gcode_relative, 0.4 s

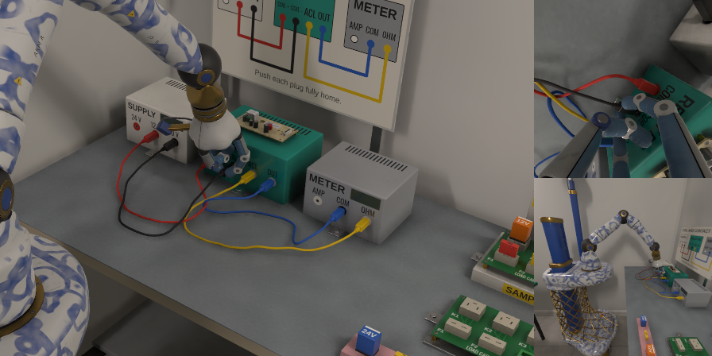R 628 17 47, 31 -1 -95, 95 -1 31, 17, tips 0 27 106, 12 0 141, -11 0 142. Base. Camera -470 -754 863, 72 45 -53, 55 -83 6

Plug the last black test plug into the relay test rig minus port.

G91 G1 X0.0 Y0.0 Z0.0 A0.0 B0.0 C0.0 S31.5
M100 (thumb) 0.0 0.1 1.4
M100 (index) 29.6 7.3 8.7
M100 (middle) -28.6 6.4 8.0
